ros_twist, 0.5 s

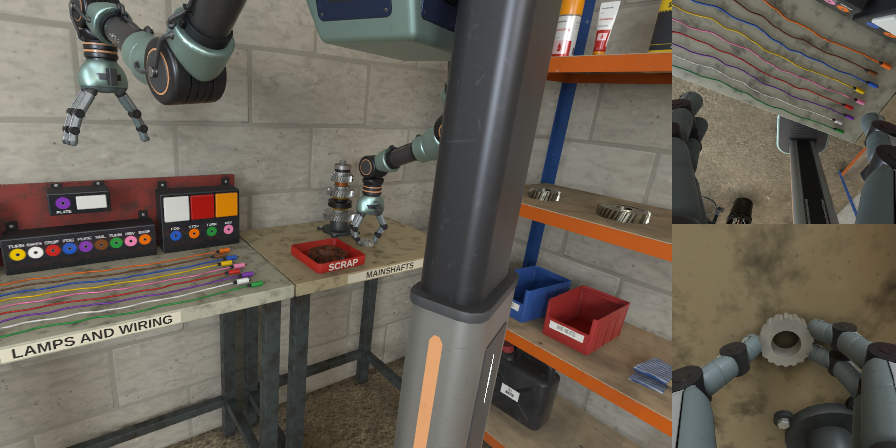R 356 -464 19, 0 0 -100, 57 82 0, 36, tips 0 -26 144, 12 27 146, -12 27 146. L 607 186 340, 0 0 -100, 0 -100 0, 126, tips 0 75 145, 12 -74 147, -12 -74 147. Base. Camera -284 598 449, 56 -77 -30, -80 -60 6

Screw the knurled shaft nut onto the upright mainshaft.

right_twist: {linear: {x: 0.015, y: -0.004, z: 0.133}, angular: {x: -0.08, y: 0.01, z: 0.31}}
right_gripper: {position: 0.021}
right_thumb: {thumb_x: 0.000, thumb_y: 0.000, thumb_z: 0.000}
right_index: {index_x: 0.000, index_y: 0.000, index_z: 0.000}
right_middle: {middle_x: 0.000, middle_y: 0.000, middle_z: 0.000}
left_twist: {linear: {x: 0.000, y: 0.000, z: 0.000}, angular: {x: 0.00, y: 0.00, z: 0.00}}
left_gripper: {position: 0.126}
left_thumb: {thumb_x: 0.000, thumb_y: 0.000, thumb_z: 0.000}
left_index: {index_x: 0.000, index_y: 0.000, index_z: 0.000}
left_middle: {middle_x: 0.000, middle_y: 0.000, middle_z: 0.000}
cmd_vel: {linear: {x: 0.000, y: 0.000}, angular: {z: 0.000}}
